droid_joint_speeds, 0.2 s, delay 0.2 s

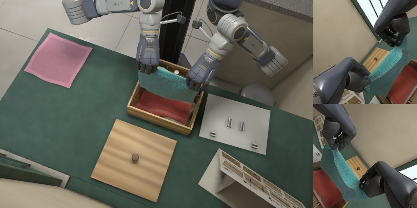R joints 14 108 -60 93 71 -99 56, 466 28 327, 10 0 -100, 94 34 9, 0, tips 17 34 124, 21 50 126, 4 47 125, -13 47 121, -27 49 109. L joints 50 96 -44 103 81 -99 30, 468 184 328, 9 0 -100, -94 34 -9, 0, tips 18 -38 123, 22 -54 127, 3 -48 126, -12 -47 122, -27 -49 109. Torso joints 501. Base. Camera 896 139 1130, -36 -6 -93, -32 94 7

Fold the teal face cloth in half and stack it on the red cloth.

[0.01, 0.00, 0.01, 0.01, 0.00, 0.00, 0.00, 1.00, 0.000, 0.000, 0.000, 0.000, 0.000, 0.000, 0.000, 0.000, 0.000, 0.000, 0.000, 0.000, 0.000, 0.000, 0.000, -0.01, 0.01, 0.00, 0.00, 0.00, 0.00, 0.01, 1.00, 0.000, 0.000, 0.000, 0.000, 0.000, 0.000, 0.000, 0.000, 0.000, 0.000, 0.000, 0.000, 0.000, 0.000, 0.000, 0.000, 0.000, 0.000, 0.00]
